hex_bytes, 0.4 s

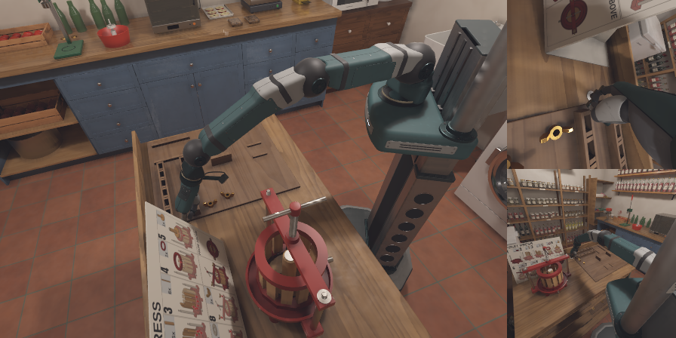R -231 738 555, -2 91 41, -56 33 -76, 0, tips 33 78 94, 28 109 122, 5 40 64. Base. Camera 774, -3 71 70, 100 5 0

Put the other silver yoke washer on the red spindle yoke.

86784F7D07EC7F07F3FFF800800800800800800800800800800800800
